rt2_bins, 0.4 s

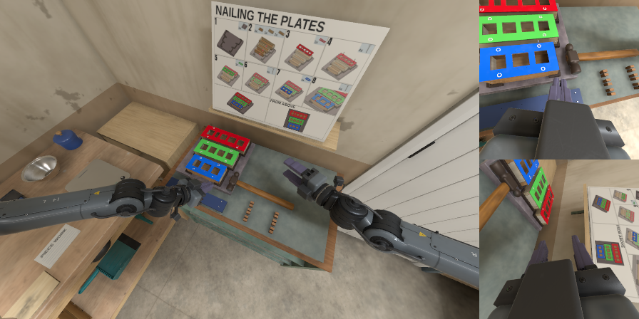R 525 -119 231, 70 67 -26, 19 18 97, 50. L 463 166 119, 57 -42 -71, -59 -81 0, 2. Base. Head 8 58. Camera 228 10 728, 53 7 -85, 14 -99 0

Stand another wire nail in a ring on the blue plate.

0 128 128 128 128 128 128 120 185 165 137 126 126 143 255 128 128 128 128 128
